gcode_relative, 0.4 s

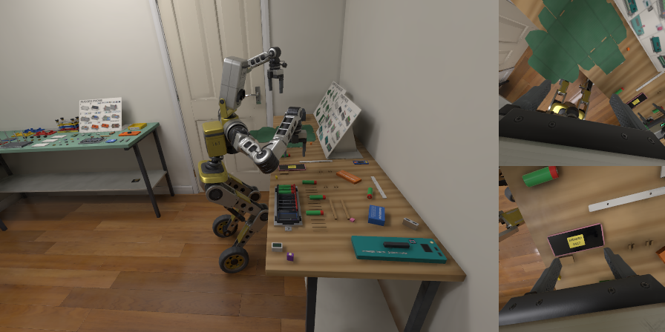R 289 -351 87, 0 0 -100, 94 -33 0, 80. L 358 80 328, 0 0 -100, 21 -98 0, 110. Base. Camera -164 -1367 612, 18 87 -46, 96 -25 -9

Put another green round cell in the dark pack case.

T1 G91 G1 X5.9 Y36.0 Z0.0 A0.0 B0.0 C0.3 S79.8
